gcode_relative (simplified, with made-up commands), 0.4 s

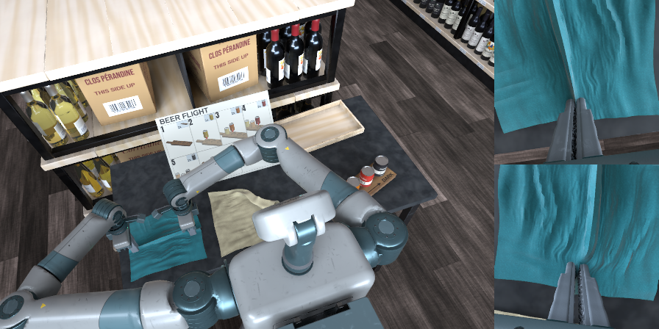R 438 238 13, 0 0 -100, 100 -1 0, 6. L 440 452 13, 0 0 -100, -100 0 0, 2. Base. Camera -223 153 1205, 59 -13 -80, -30 -95 -7

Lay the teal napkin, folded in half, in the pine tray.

T1 G91 G1 X0.6 Y0.4 Z7.5 A-0.2 B0.0 C0.1 S4.8
T2 G91 G1 X-0.1 Y0.8 Z6.4 A0.0 B0.0 C0.0 S3.8
